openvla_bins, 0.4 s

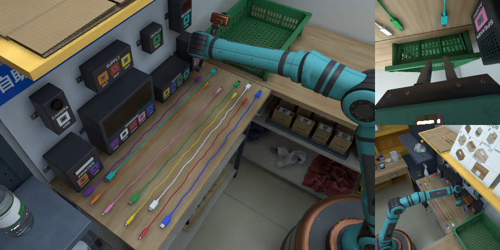R 139 -299 1237, 42 -10 90, -86 -37 35, 29. Camera 906, 0 -63 -78

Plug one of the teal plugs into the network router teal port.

116 139 156 132 129 131 67
